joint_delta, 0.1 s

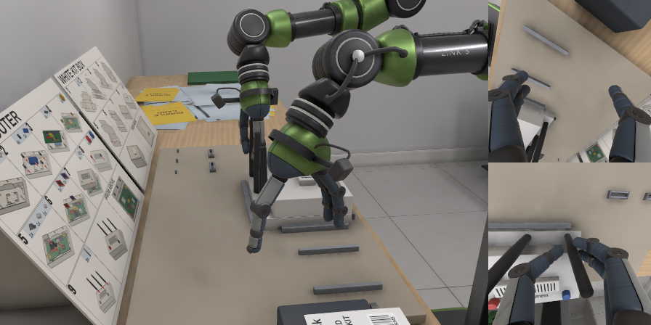R joints -13 14 71 32 -82 93, 529 -79 102, 2 -15 -99, 11 -98 15, 16, tips 0 -18 145, 12 14 145, -12 18 147. L joints 1 -2 90 -19 -52 -149, 511 257 108, 0 0 -100, 91 42 0, 122, tips 0 70 145, 12 -69 146, -12 -69 146. Torso joints 776. Base. Camera 643 804 435, -10 -92 -38, -99 11 -1

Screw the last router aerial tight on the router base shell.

R500500500499500499527t500489501i500521501m500511500 L500501499500500500499t500500500i500500501m500500500
